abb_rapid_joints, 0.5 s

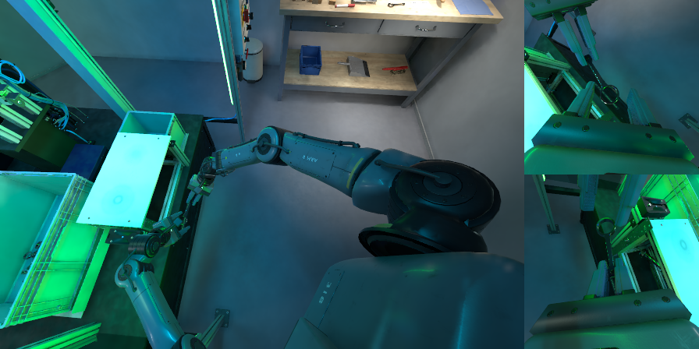R joints 61 15 -130 37 10 36 -149, 599 -83 49, 18 72 -67, 81 28 51, 16. L joints 26 -4 -5 52 -50 -51 113, 562 8 67, 17 -53 -83, -82 39 -41, 59. Torso joints 544. Base. Camera 194 -49 895, 24 -34 -91, -82 -57 0
T_ROB_R: MoveAbsJ [61.3,14.6,-129.7,37.2,9.7,36.1,-148.7], vmax, fine, tool0;
T_ROB_R: g_MoveTo 16.2;
T_ROB_L: MoveAbsJ [26.1,-4.4,-5.3,51.9,-50.3,-51.5,113.1], vmax, fine, tool0;
T_ROB_L: g_MoveTo 59.0;
Set_torso [544.4];
Set_base [0.0,0.0,0.0];

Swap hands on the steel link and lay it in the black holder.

T_ROB_R: MoveAbsJ [61.2,14.6,-129.6,37.0,9.8,36.2,-148.7], vmax, fine, tool0;
T_ROB_R: g_MoveTo 0.0;
T_ROB_L: MoveAbsJ [28.9,-4.8,-6.6,44.7,-45.9,-47.8,109.0], vmax, fine, tool0;
Set_base [-0.1,0.1,0.0];
